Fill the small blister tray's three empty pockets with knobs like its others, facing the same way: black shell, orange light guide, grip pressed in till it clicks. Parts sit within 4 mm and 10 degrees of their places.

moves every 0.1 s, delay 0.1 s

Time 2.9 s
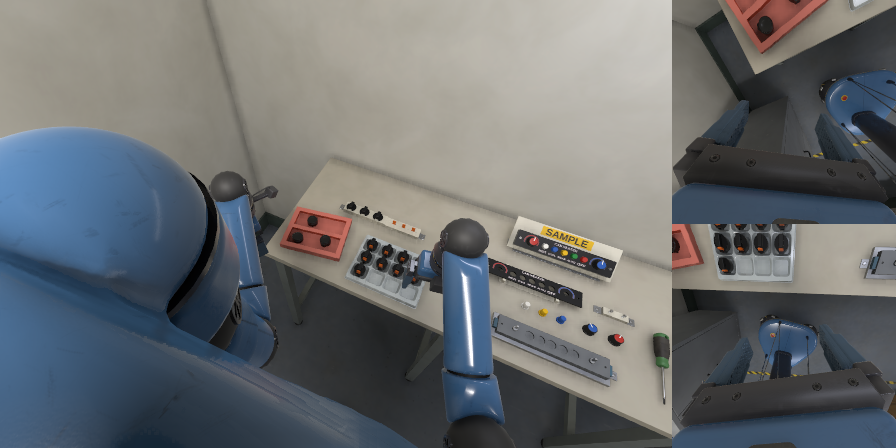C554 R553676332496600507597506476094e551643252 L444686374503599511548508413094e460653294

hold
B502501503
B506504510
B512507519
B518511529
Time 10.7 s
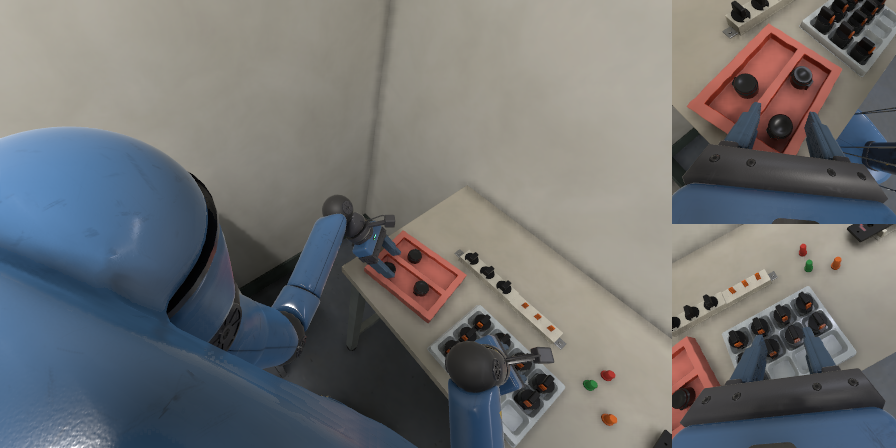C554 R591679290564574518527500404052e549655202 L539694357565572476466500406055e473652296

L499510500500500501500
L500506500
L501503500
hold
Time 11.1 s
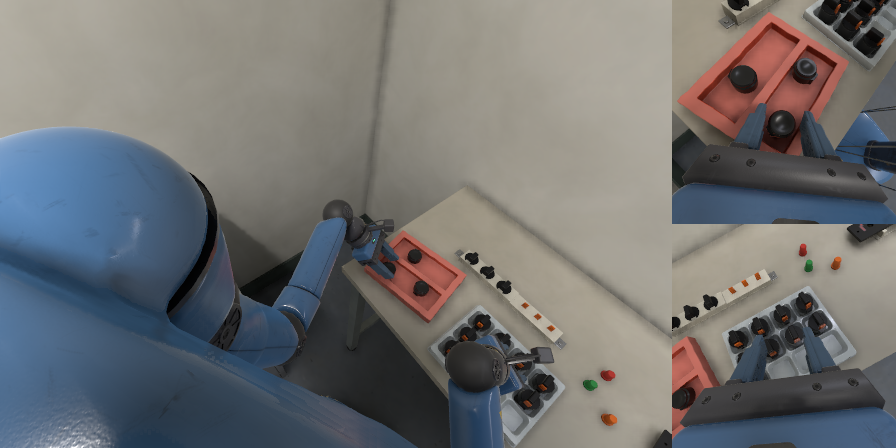C554 R591679290564574518527500404052e549655202 L539698357565573476466500406049e473652296

hold
L500500499500500500485
hold
hold
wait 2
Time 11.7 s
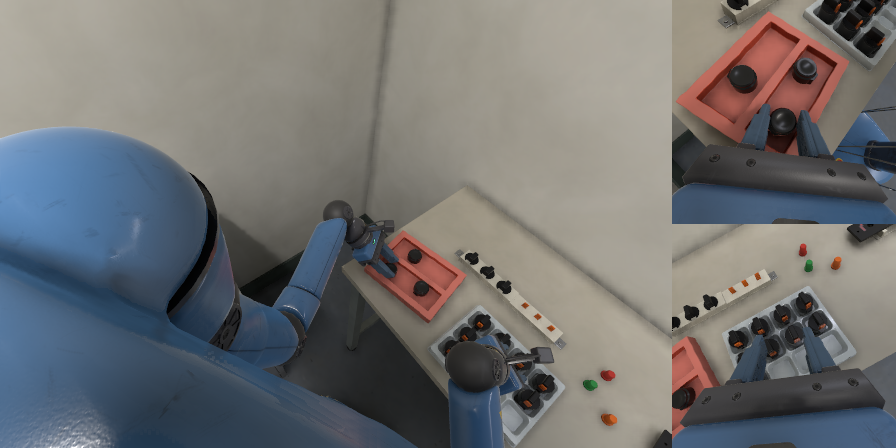C554 R591679290564574518527500404052e549655202 L539698357565573476466500406039e473652296

hold
L500500500500500500494
R500499501 L500499500
R499498503503500500500 L499493500
R498496505507499499500 L501484499499500500500
R498493508513498498500 L506472495491501499500
R497489512518497498500 L513463491482501498500
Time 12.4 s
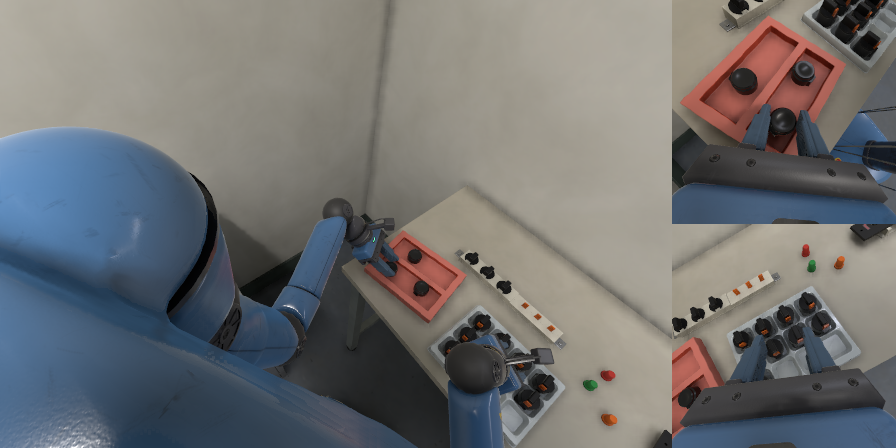C554 R590678292565573522528504404052e549655201 L539694357565572476466499406038e473652296

R497488513522496497500 L521467486476501498500
R498488513525496496500 L526476482472501499500
R498488513526496497500 L528482482471501498500
R497488512526496497500 L527484483472501498500
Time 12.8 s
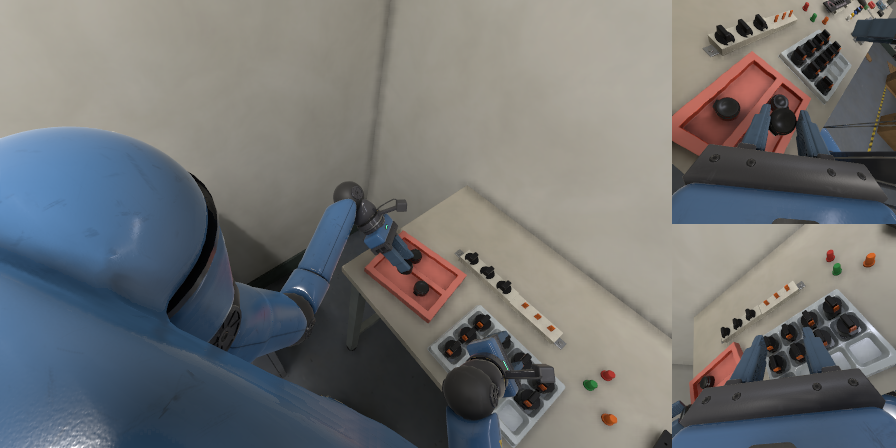C554 R589673297566559547533533412052e549653191 L548681351565559453465468412038e478649305

R497488511527496496500 L526484484472501498500
R496487511527495496500 L525484485472501498500
R496487510526495497500 L525484485472501498500
R497487509526496497500 L525484486472500499500
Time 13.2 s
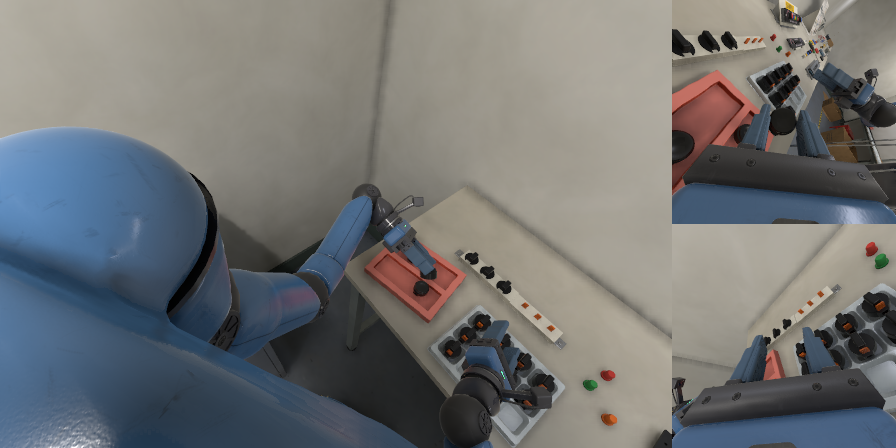C554 R588668303565531569541563434052e549651182 L559674344566531431462435434038e485644314

R497487510526496497500 L526484486473500499500
R496487510525496497500 L526484486473501498500
R496487510525496497500 L527483487473501498500
R496487511525496496500 L529483486473500499500
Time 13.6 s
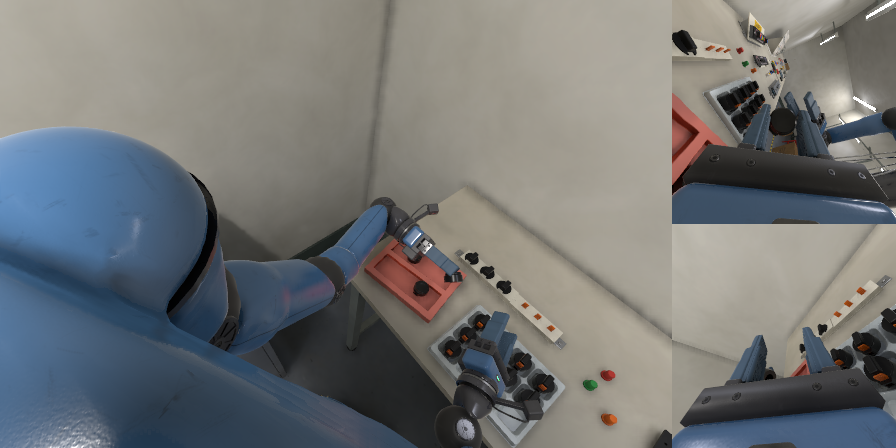C554 R587663307561500579547581464052e548651181 L571667338565499424460415467038e493638319

R497489512522496497500 L527484482476500499500
R497491513518496498500 L523487479480500499500
R497494514511498499500 L514492478488500499500
R498498515 L505496480
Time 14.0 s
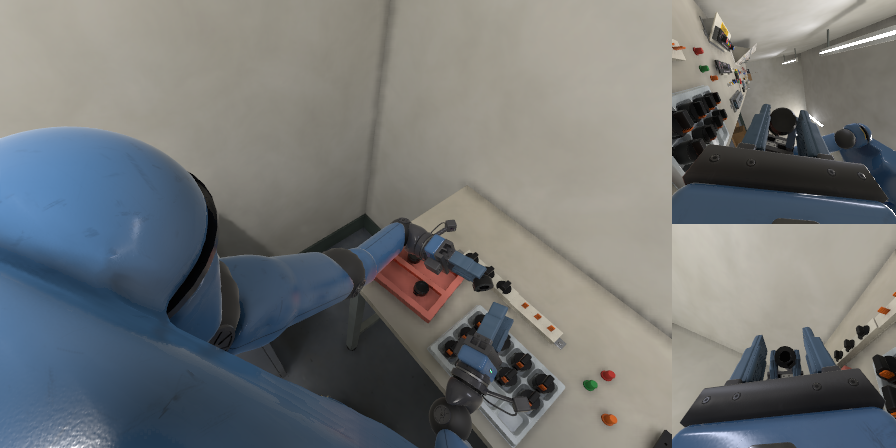C554 R585658312556471578552585494052e548653190 L582660330564470429458409500038e501634319

R499499512 L500498485
R499499508 L499499491
R500500504 L499500496
hold
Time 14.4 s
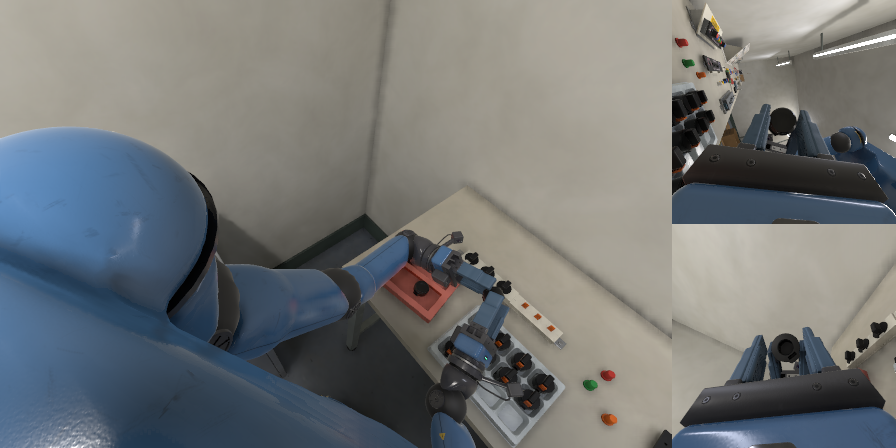C554 R585658317555468577552585497052e549654196 L584659323564468431458409503038e499640312

R500500500
hold
hold
hold
hold
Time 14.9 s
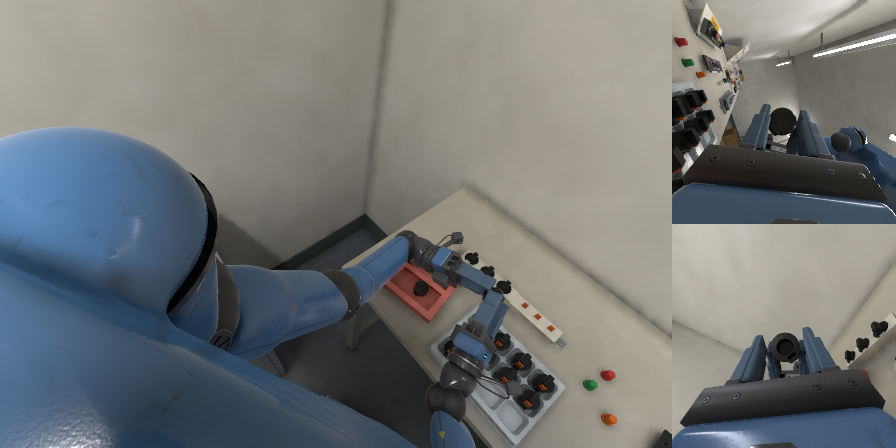C554 R585658318555468577552585497052e548654196 L584659323564468430458409503038e499640312

R500499499
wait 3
R500500500500500500482
hold
hold
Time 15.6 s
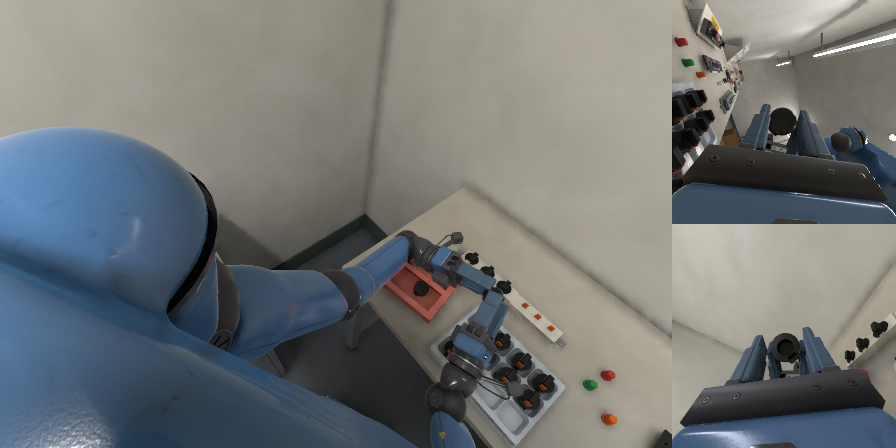C554 R585658317555468577552585497052e548654196 L584659323564468430458409503038e499640312

hold
hold
hold
R500500499500500500494 L500500500500500500511
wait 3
